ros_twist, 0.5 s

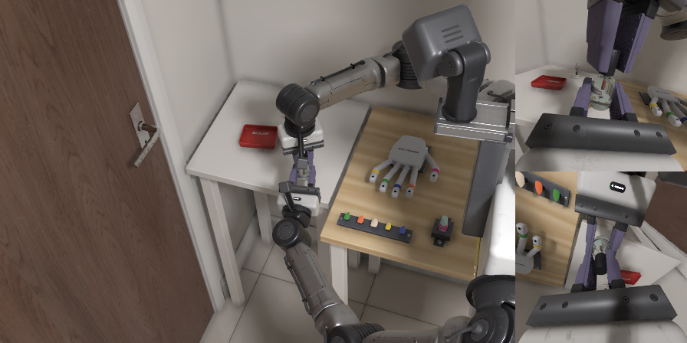R 492 -266 947, 0 0 -100, 89 46 0, 19. L 492 -268 894, 7 -98 21, -100 -7 0, 31. Base. Camera 166 752 2131, 27 -61 -75, -95 -29 -11

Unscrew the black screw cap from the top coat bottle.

right_twist: {linear: {x: -0.001, y: 0.000, z: 0.003}, angular: {x: 0.00, y: -0.01, z: 1.61}}
right_gripper: {position: 0.000}
left_twist: {linear: {x: 0.000, y: 0.000, z: 0.000}, angular: {x: 0.00, y: 0.00, z: 0.00}}
left_gripper: {position: 0.000}
cmd_vel: {linear: {x: 0.000, y: 0.000}, angular: {z: 0.000}}
